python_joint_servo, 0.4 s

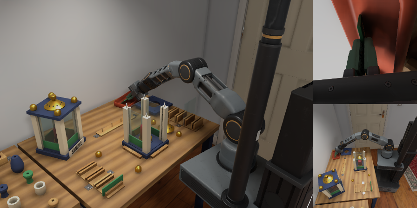R joints 2 60 64 56 22 -162, 773 39 815, 66 30 -69, -64 -27 -72, 5. Torso joints 414. Base. Camera -392 776 1516, 69 -55 -48, -61 -79 2
arm.servo_j([0.028, 1.051, 1.111, 0.980, 0.389, -2.822])
arm.gripper.move(0.005)
torso.move(0.414)
base.move(0.000, 0.000, 0.000)

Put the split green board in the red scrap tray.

arm.servo_j([0.029, 1.051, 1.112, 0.986, 0.387, -2.828])
arm.gripper.move(0.024)
